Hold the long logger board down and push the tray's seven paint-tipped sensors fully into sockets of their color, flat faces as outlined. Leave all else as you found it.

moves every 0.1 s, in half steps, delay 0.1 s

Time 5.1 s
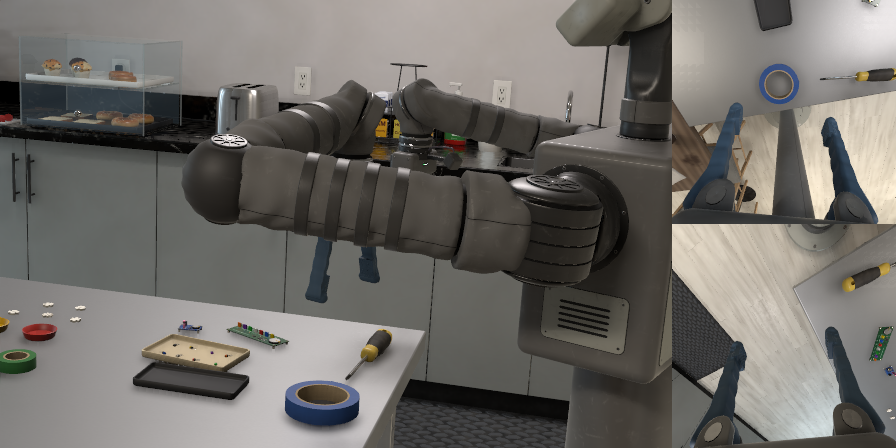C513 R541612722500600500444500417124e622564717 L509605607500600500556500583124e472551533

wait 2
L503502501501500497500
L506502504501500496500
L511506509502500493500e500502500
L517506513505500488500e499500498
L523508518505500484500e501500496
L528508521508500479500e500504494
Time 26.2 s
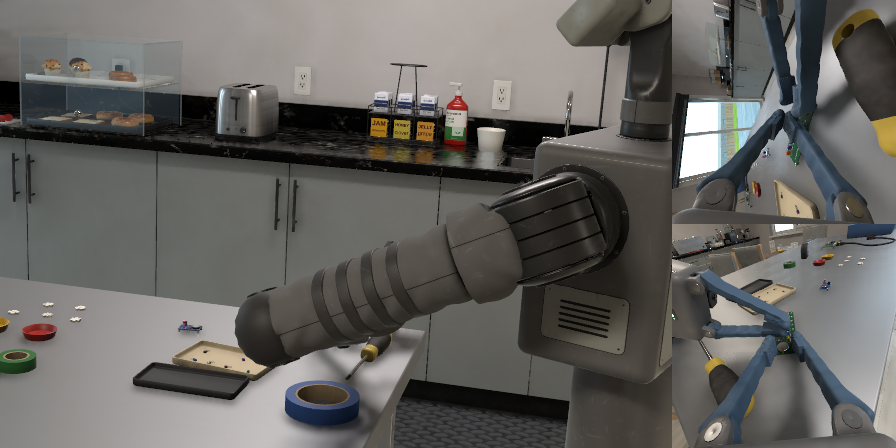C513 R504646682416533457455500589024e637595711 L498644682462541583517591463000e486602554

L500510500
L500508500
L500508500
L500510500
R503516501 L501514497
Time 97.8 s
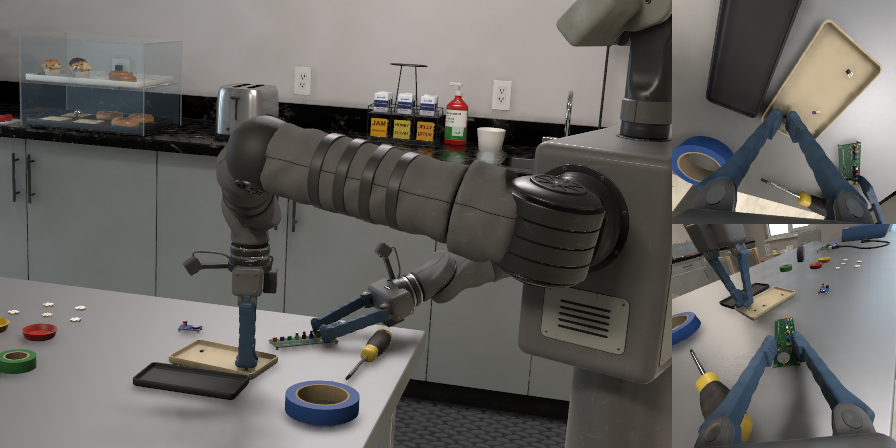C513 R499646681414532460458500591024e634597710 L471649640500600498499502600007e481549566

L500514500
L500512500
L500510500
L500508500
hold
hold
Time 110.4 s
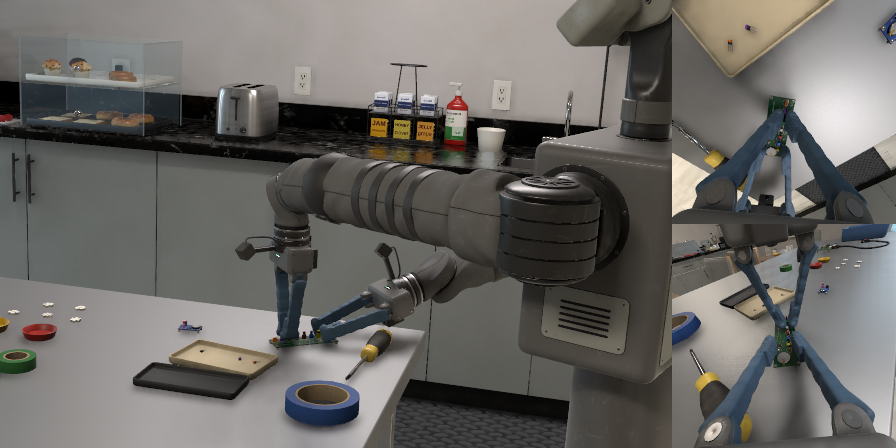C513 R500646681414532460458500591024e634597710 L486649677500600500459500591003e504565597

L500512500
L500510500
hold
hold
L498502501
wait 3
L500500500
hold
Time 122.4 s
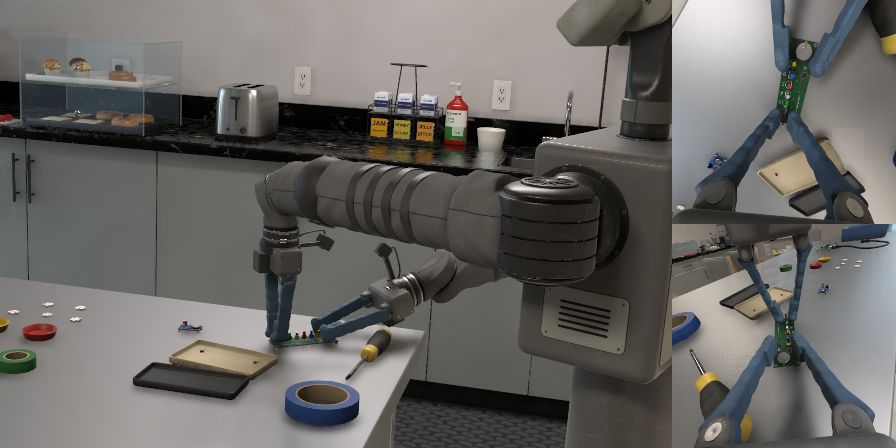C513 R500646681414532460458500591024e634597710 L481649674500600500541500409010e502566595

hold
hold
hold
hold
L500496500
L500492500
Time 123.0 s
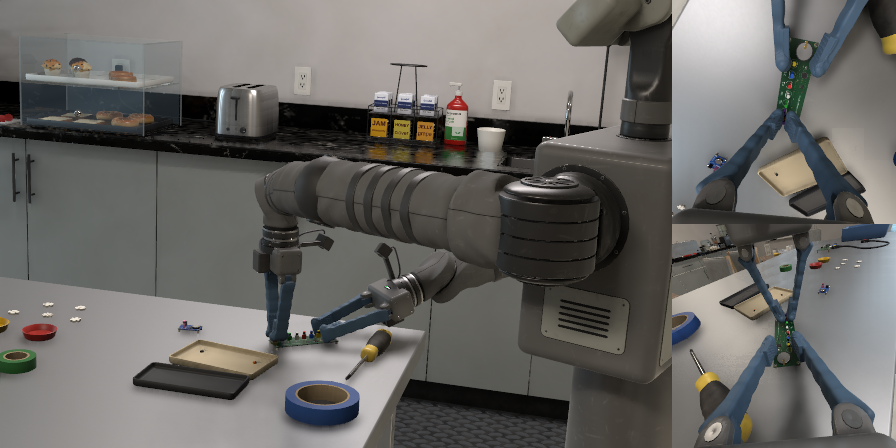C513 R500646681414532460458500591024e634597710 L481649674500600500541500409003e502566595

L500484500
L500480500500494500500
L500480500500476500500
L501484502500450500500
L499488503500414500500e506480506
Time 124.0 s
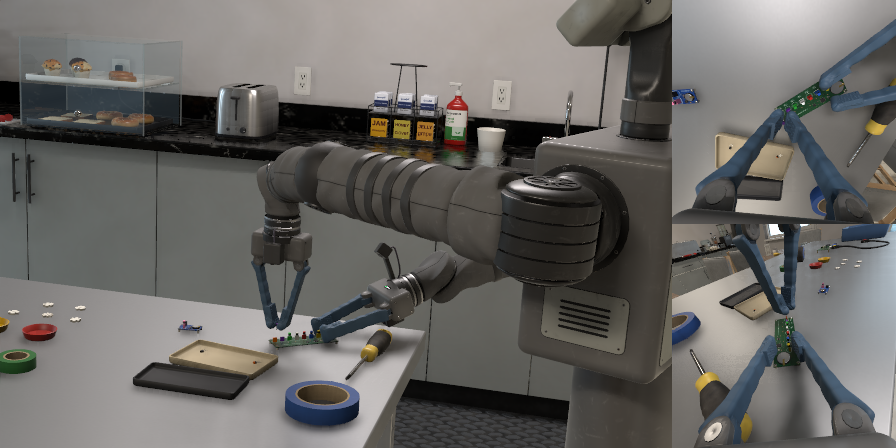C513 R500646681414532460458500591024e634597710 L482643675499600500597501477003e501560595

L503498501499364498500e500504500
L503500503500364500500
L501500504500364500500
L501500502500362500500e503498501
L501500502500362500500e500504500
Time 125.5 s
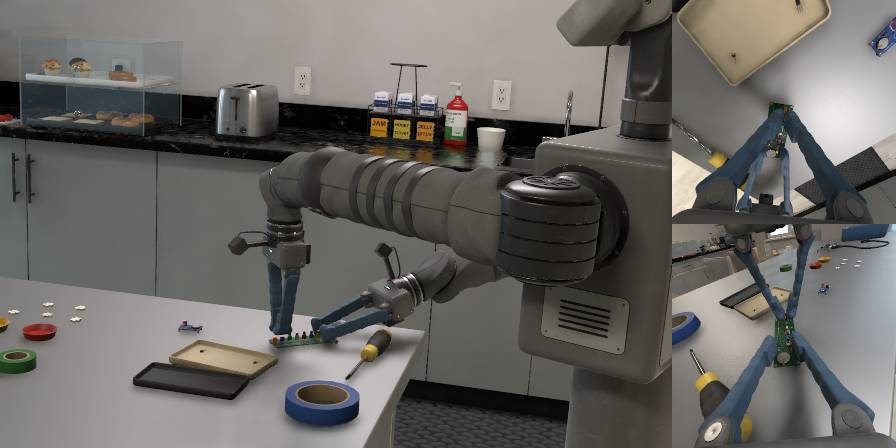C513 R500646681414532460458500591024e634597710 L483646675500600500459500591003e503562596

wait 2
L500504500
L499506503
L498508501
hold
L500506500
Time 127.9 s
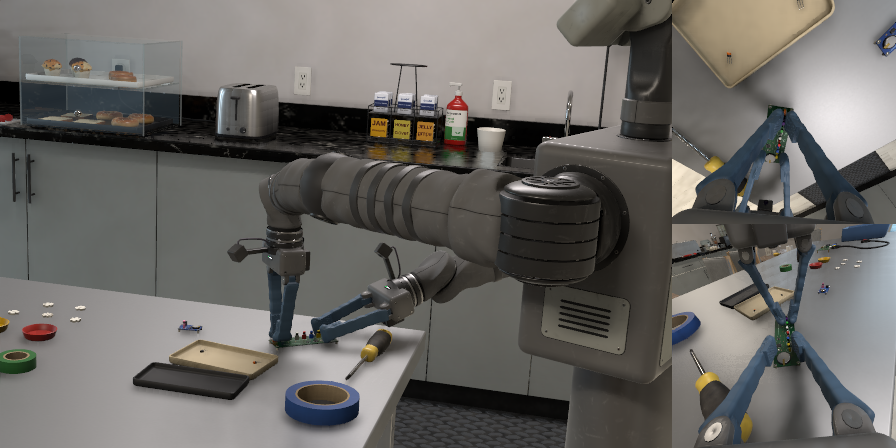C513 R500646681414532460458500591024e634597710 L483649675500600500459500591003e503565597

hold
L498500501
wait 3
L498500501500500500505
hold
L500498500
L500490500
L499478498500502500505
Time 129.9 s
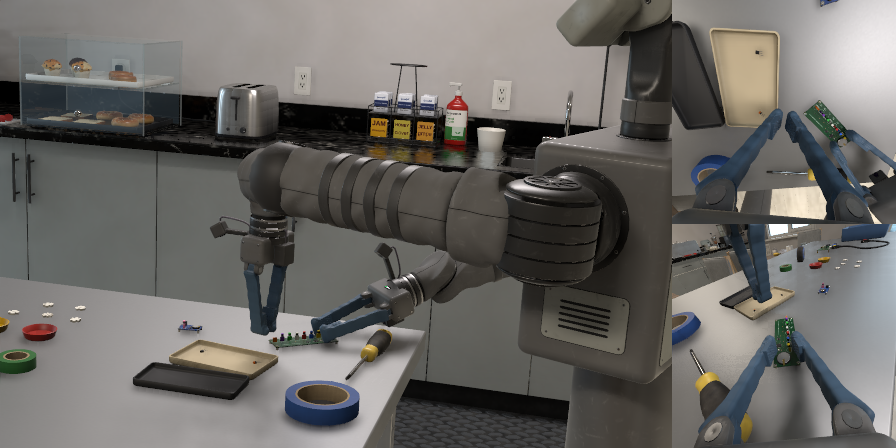C513 R500646681414532460458500591024e634597710 L475641657498600499564501577006e485560576

L481524454498576501500
L486524469498546501500
L493518483498522501500
L496508493
hold
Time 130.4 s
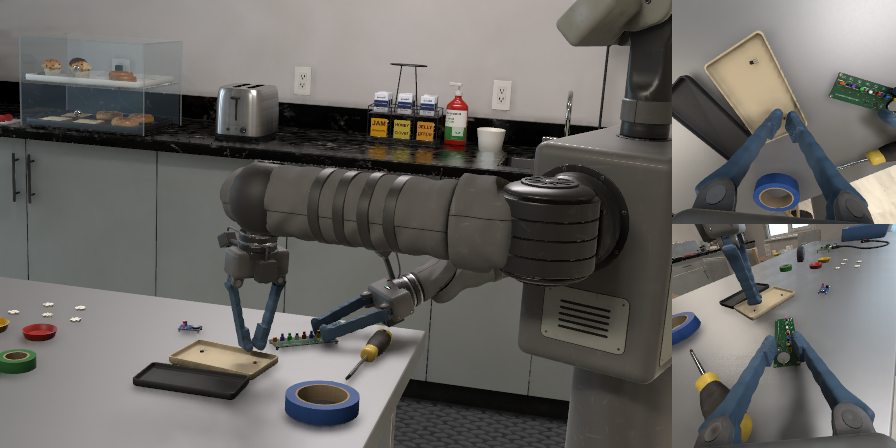C513 R500646681414532460458500591024e634597710 L472645650498600499587502549006e482564569

hold
L504506494499502498500
L509510489499504498500
L512514484
L510514484500504500500
L506516487500504500500
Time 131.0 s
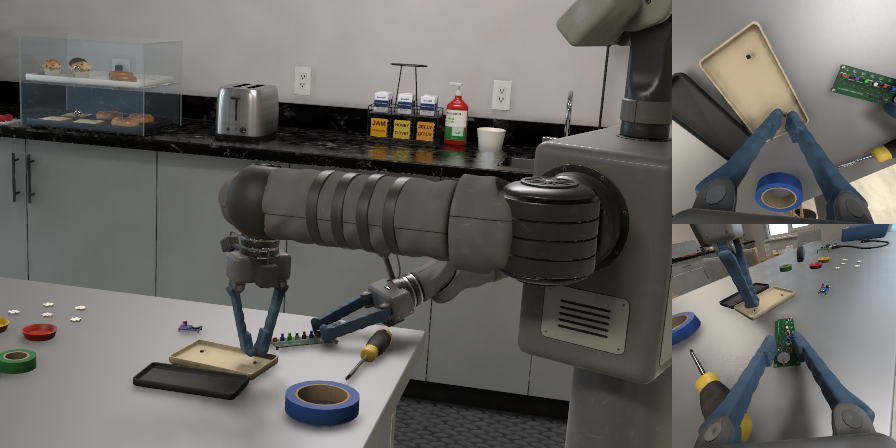C513 R500646681414532460458500591024e634597710 L474647648498600499588502547006e481565567

L504516494
L501516497
L498514501
L498512501
L498510501
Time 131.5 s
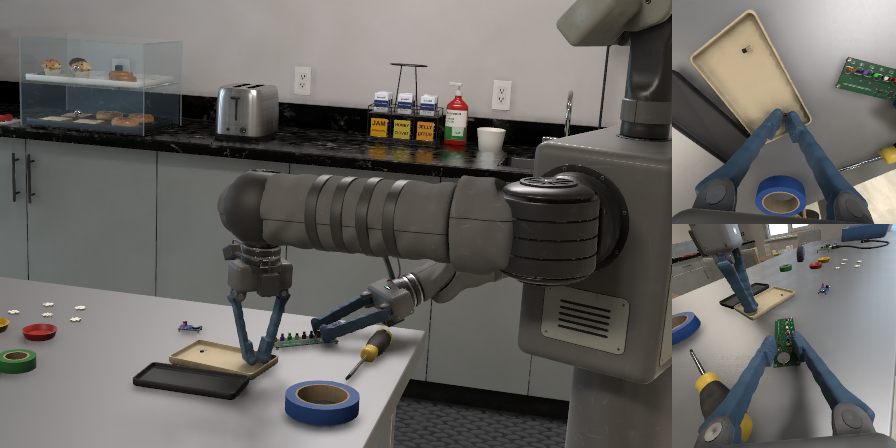C513 R500646681414532460458500591024e634597710 L474650647498600499589502546006e480566566

L500510500
L500508500
L500510500
hold
hold
L500508500499500498495
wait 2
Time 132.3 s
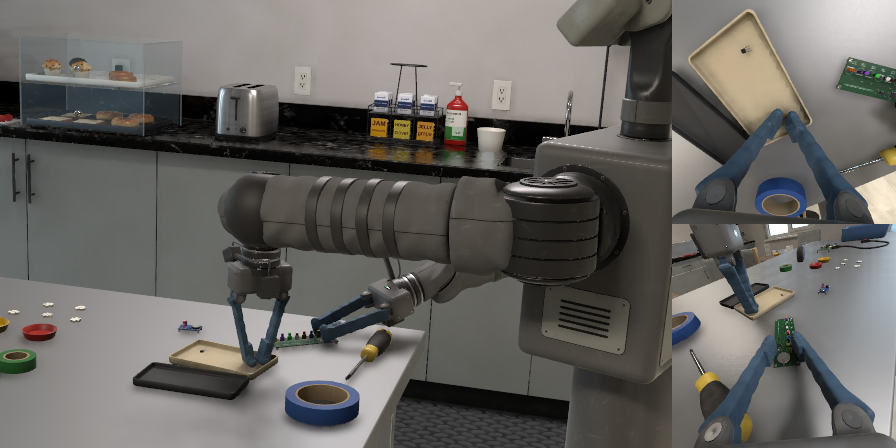C513 R500646681414532460458500591024e634597710 L474651647499600500589501546005e480567566

hold
hold
hold
hold
hold
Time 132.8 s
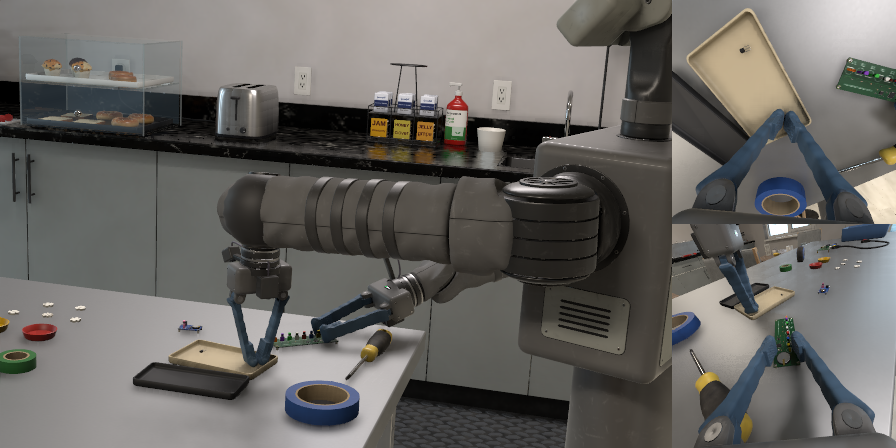C513 R500646681414532460458500591024e634597710 L474651647499600500589501546001e480567566

L498500501506500504500
L498492501513502508500e486486469
L501478508523508512500
L504464518530522515500
L507460534533548523500
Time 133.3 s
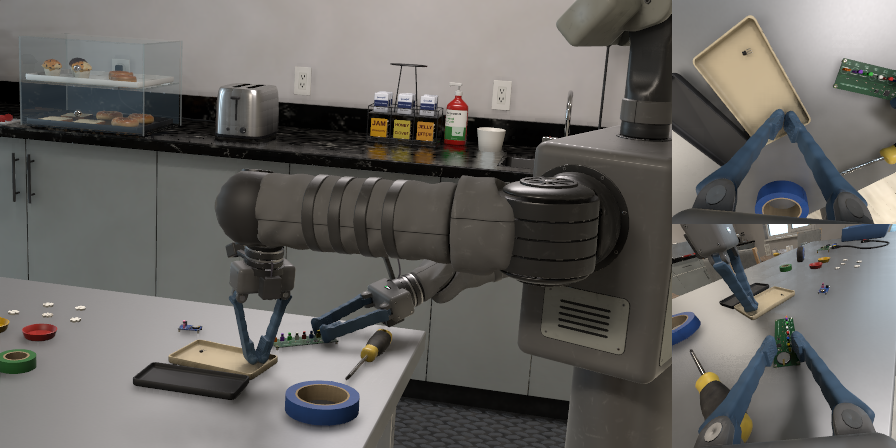C513 R500646681414532460458500591024e634597710 L474649648494599508590502543001e478566562

L508462546533572531500
L509470554527588539500
L508476556525592546500
L507482554521592552500
L509486554520588556500
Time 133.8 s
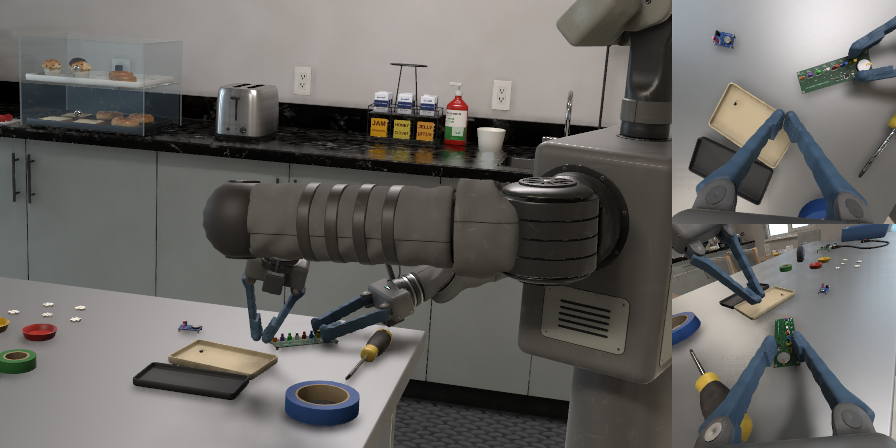C513 R500646681414532460458500591024e634597710 L476641658481590538595526486001e475569552

L509488554518586563500
L509492554516582568500e501524489
L508496556513578574500e503522497
L508502556513572574500
L509510548519554565500
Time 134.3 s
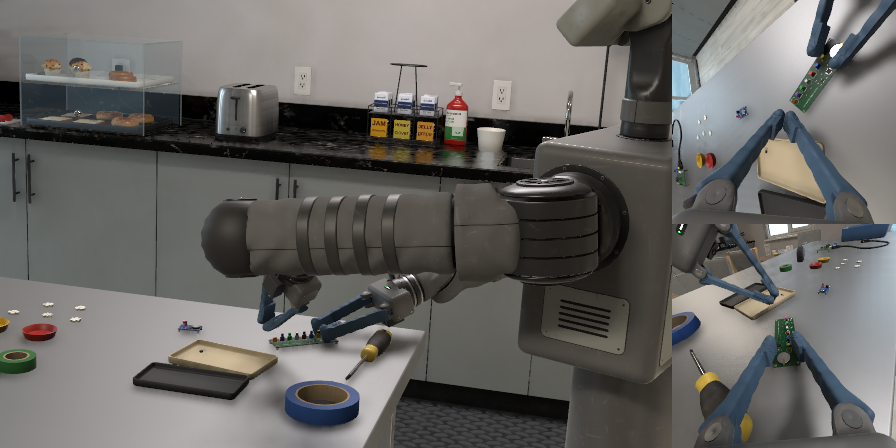C513 R500646681414532460458500591024e634597710 L478640669471575560555564447000e475573551

L507516534527534550500
L506524517534516535500
L502524506537506524500
L500522500535502516500
L499516496527500512500
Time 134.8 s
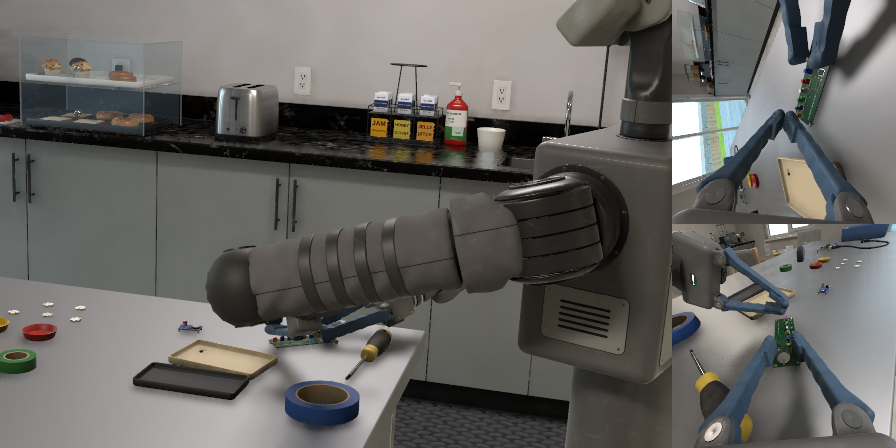C513 R500646681414532460458500591024e634597710 L479644675465548580519588456000e478591545

L497510497517498507500
hold
hold
L500502500
hold
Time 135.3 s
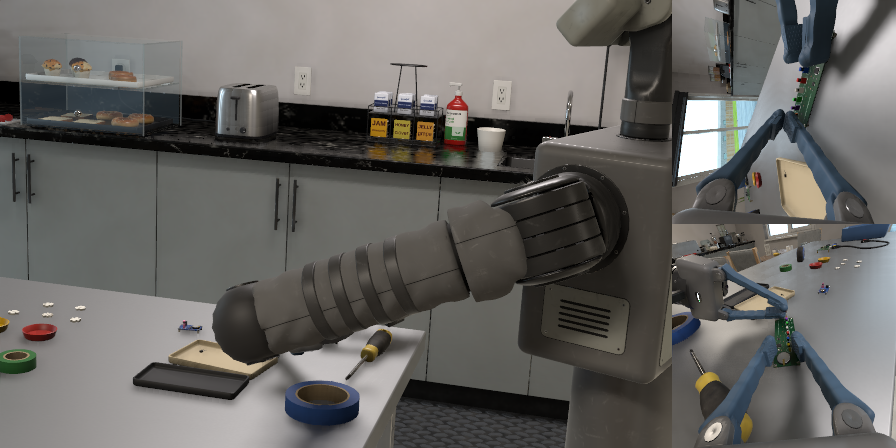C513 R500646681414532460458500591024e634597710 L479645674463541583517591463000e480597542

hold
L500504500
L500506500
L500508500
L500508500
L500506500
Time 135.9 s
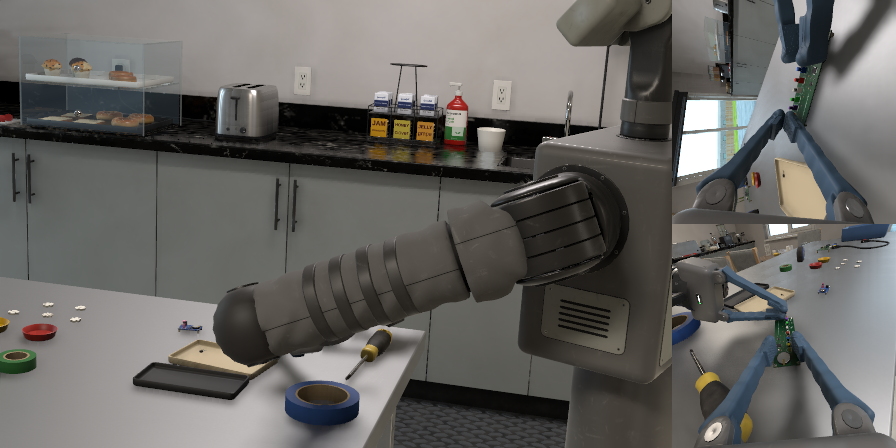C513 R500646681414532460458500591024e634597710 L479646674463541583517591463000e481598542

L500508500
L500508500
L500510500
L500508500500500500500
hold
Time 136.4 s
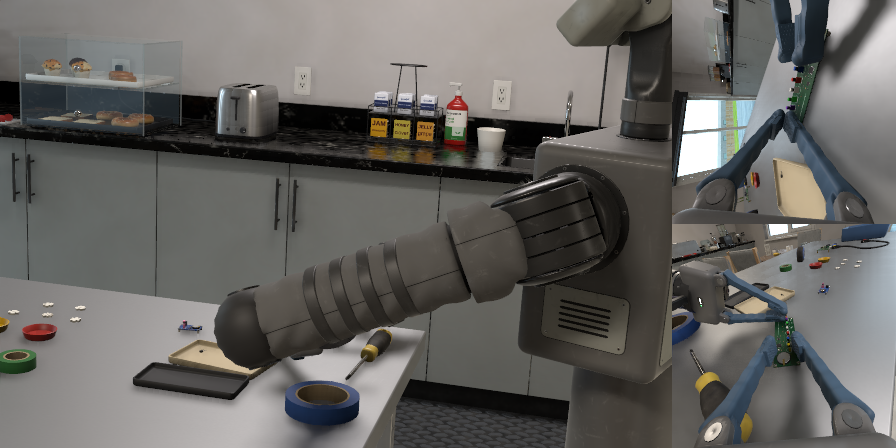C513 R500646681414532460458500591024e634597710 L479647674463541583517591463000e481599542

hold
hold
L500504500500500500510
L500504500500500500504
L498500501493500498500
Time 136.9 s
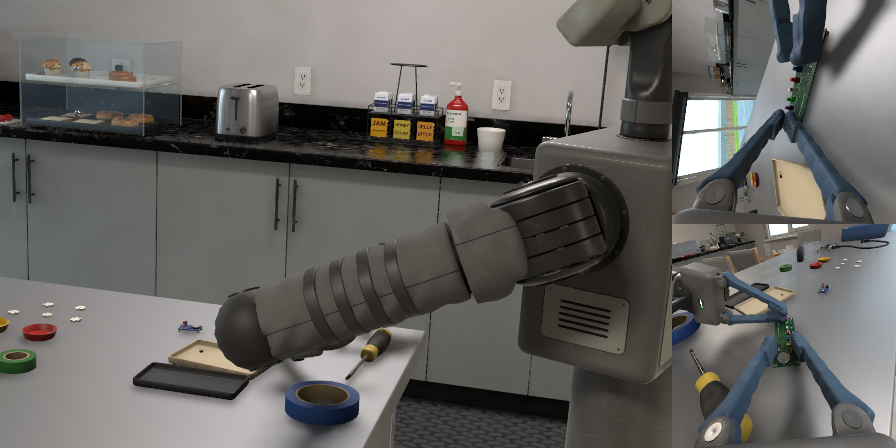C513 R500646681414532460458500591024e634597710 L479647674463540583517591463000e481599542

L498496501480500492500
L499500498463500483500e474406542
L503500495448500477500e473370565
L504500492438500472500
L503500491434500471500
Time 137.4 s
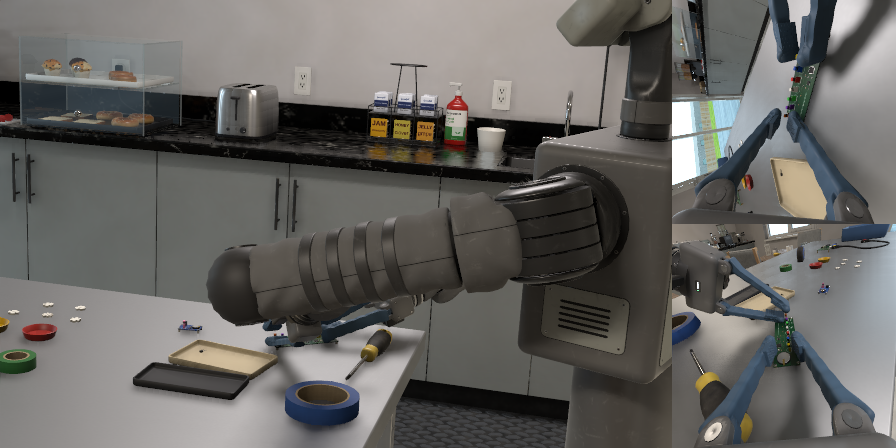C513 R500646681414532460458500591024e634597710 L480647673469564570526577441010e477581551

L501500491439500473500
L503502495453500479500
L503504497470500485500
L502506499
L500508500
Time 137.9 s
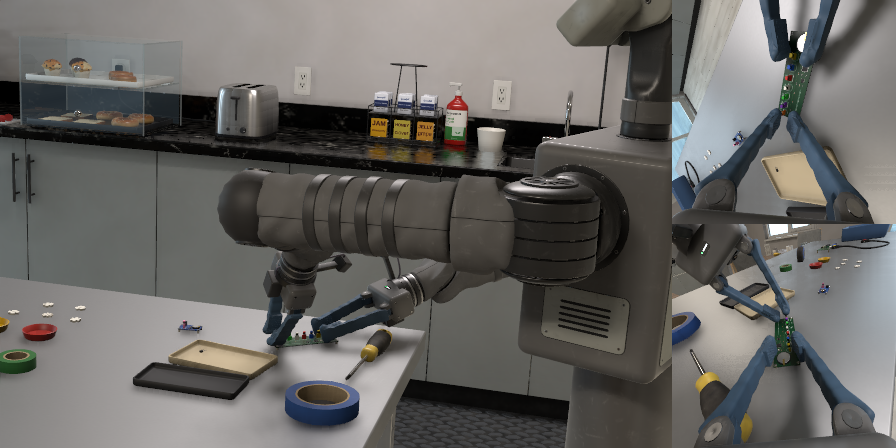C513 R500646681414532460458500591024e634597710 L480647672479586547535552422010e479566563

L500510500
L500510500
hold
hold
L500496500498500501490
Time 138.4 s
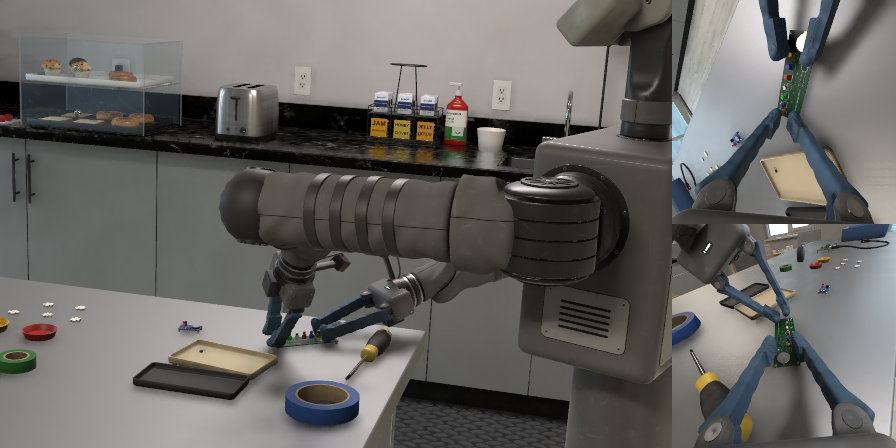C513 R500646681414532460458500591024e634597710 L480648672479586546536551421010e479565564

L499484498
L495470491495500497500
L486462475490500495500
R502510499 L467466443470498486500
R500504500 L449476413451496478500
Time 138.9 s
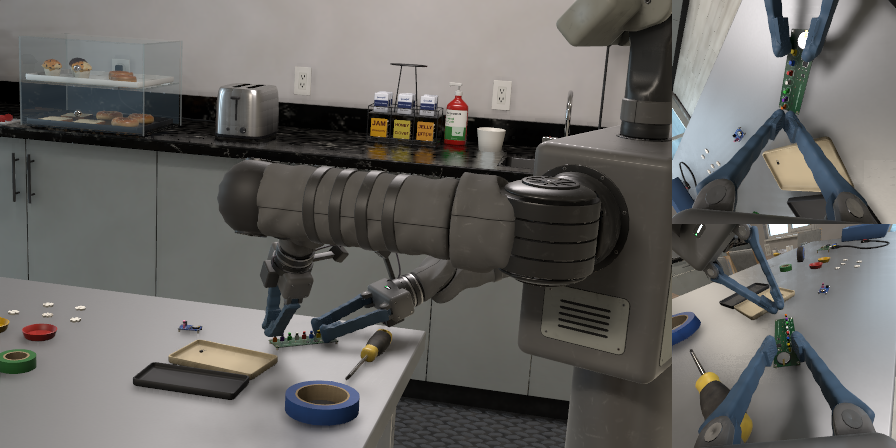C513 R500646681414532460458500591024e634597710 L479643669481588543536547419000e479562563

R500498500501502496500 L440490391438494470500
R501492504 L443504388435496466500
R508490506501502497500 L457514411450498474500
R516490510 L472520440467498483500
R523496512 L486518469
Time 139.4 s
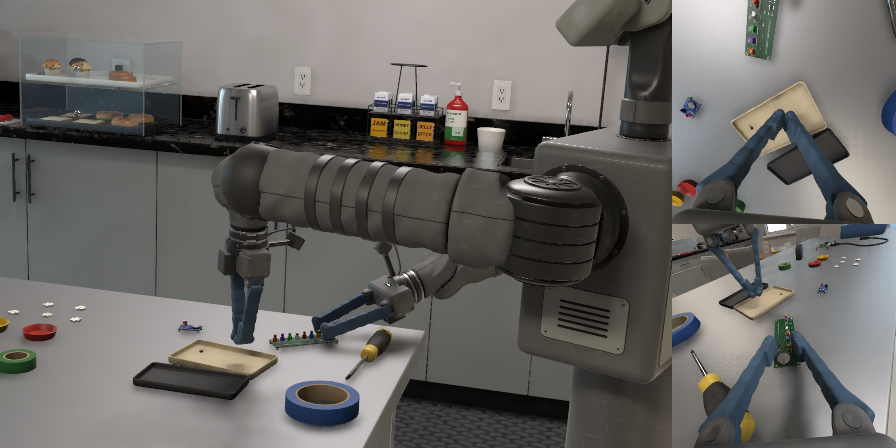C513 R500645681414534461459500591024e634594711 L468643649498600505544505410000e480558565

R525500511
R517506507
R510510505
R503512501
R500510500
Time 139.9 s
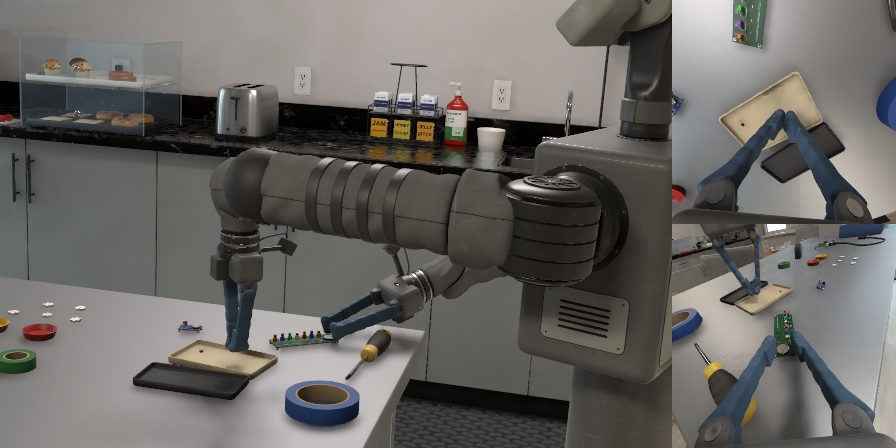C513 R504646683414534461459500591024e638594711 L466645647500600501544500410000e480559566

hold
hold
hold
R497506499501506497500 L500508500
R495508497501512497500 L500518500
R490508495501520497500 L500526500
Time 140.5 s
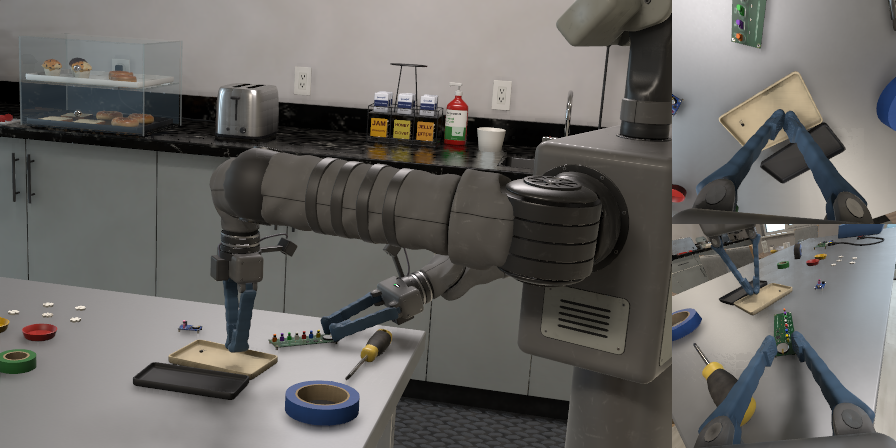C513 R504646683414534463460500592024e638595711 L466645646500600500544500410000e480559566

R487508492501524496500 L498526501
R484508488501526491500 L498524501e504508507
R482506489502530487500 L498522501
R480506490503532482500 L500518500
R480508492504536480500 L500514500
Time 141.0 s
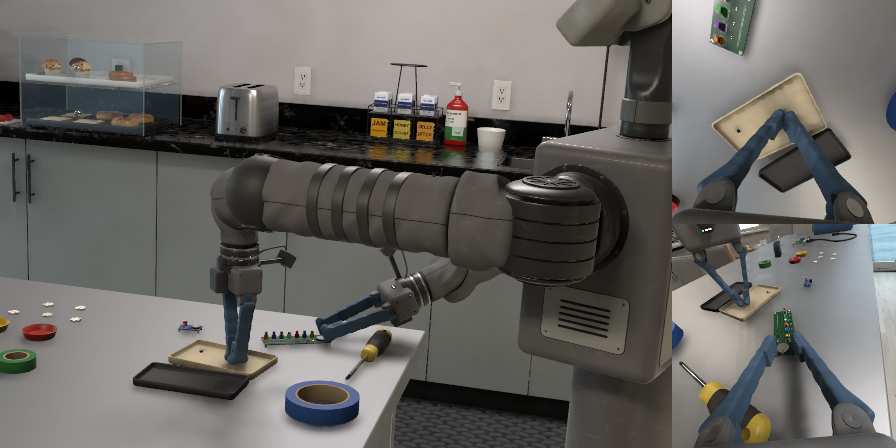C513 R500646681410539479478500597024e633587714 L466650647500600500544500410000e481562567

R479508492504538480500 L494508502
R479508492503540482500 L491508505
R476508491500540487500 L483506507
R474508490500542494500 L482506508
R471508488501542497500 L478506509
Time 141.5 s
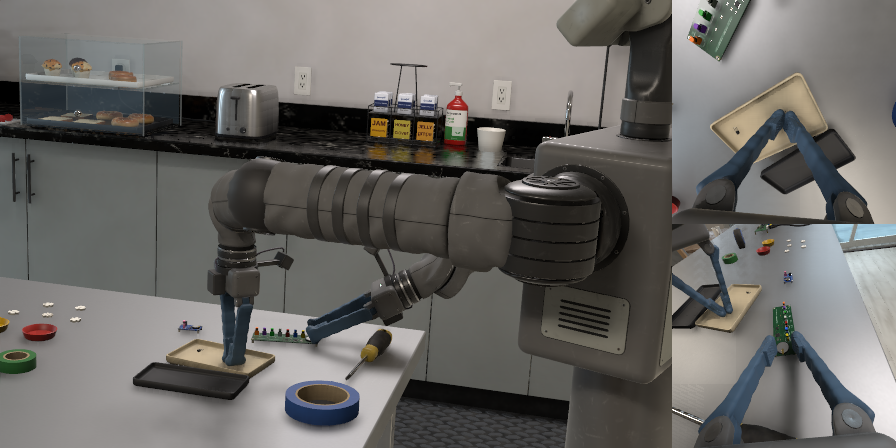C513 R496647679413549505505500600024e615574715 L465651647500600500544500410000e481563568

R471508488499542498500 L474506510
R471508488499542498500 L472506511
R469508489500542500500 L470506512
R469508487500540500500 L470506512
R469508489500538500500 L473506513
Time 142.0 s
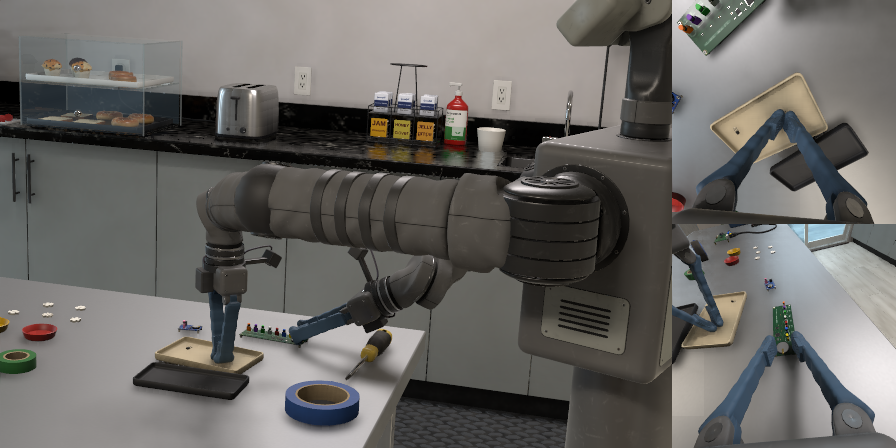C513 R490647677419550531535500594024e601581710 L459651650500600500544500410000e483565572

R470508491500536500500 L474506510
R470508491500534500500 L476506510
R472508492500532500500 L480506509
R475508493499530498500 L483506507
R479508494497526499500
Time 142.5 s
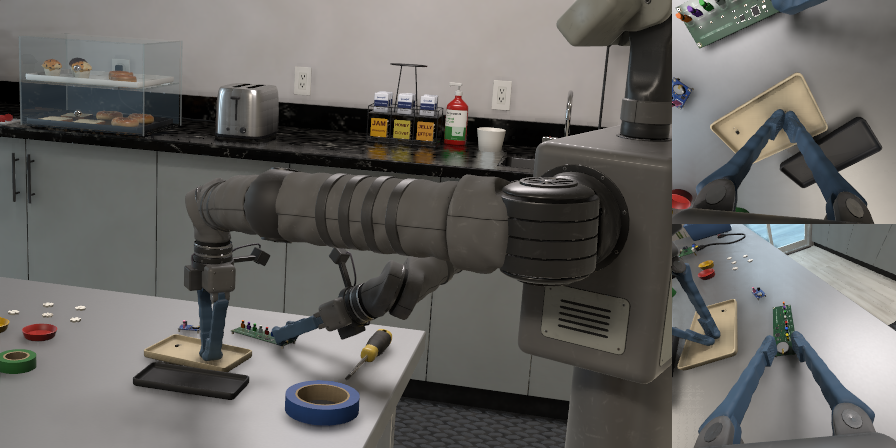C513 R483647676429549550557500582024e588590700 L455651652500600500545500410000e486567576

R482510495498520501500 L494504502
R487508498500514500500 L496494501
L498484501
R498500501 L498482501
R500492500 L500486500
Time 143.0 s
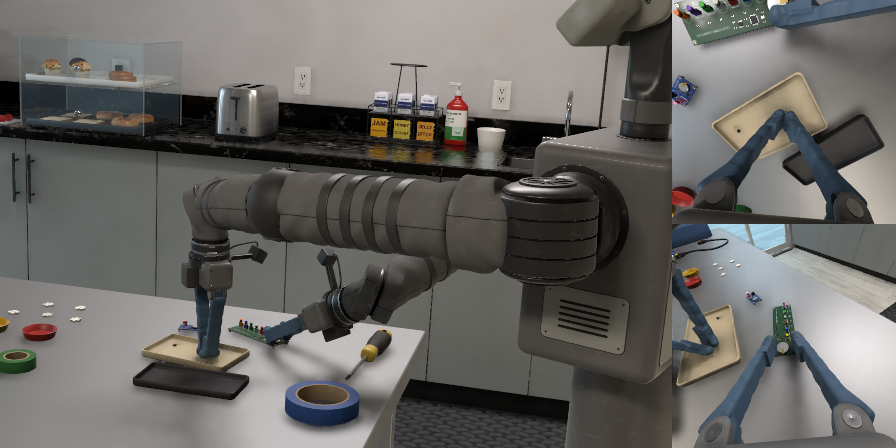C513 R481647675435550558566499575024e581595694 L454650652500600500544500410000e487567577

hold
R498492501
hold
hold
hold
